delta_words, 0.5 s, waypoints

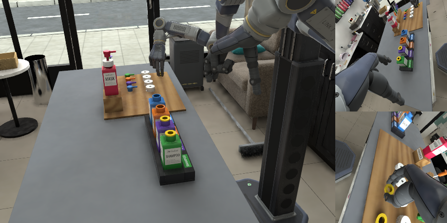R -51 575 1519, -1 100 0, -17 0 -99, 23, tips 15 27 124, 23 64 125, 7 66 126, -10 42 56, -22 41 51. L 135 276 655, 0 100 0, 70 0 -72, 96, tips 15 12 123, 23 -106 124, 6 -106 125, -10 -40 66, -21 -39 60. Base. Camera 627, -2 46 89, 100 3 0

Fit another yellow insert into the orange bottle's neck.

R right 2 up 36 near 113 cw 1 tipleft 1 close 15t501510498i499495499m500494498r500501499l500501499 L near 1t500500500i499500500m500500500r500500500l501500500
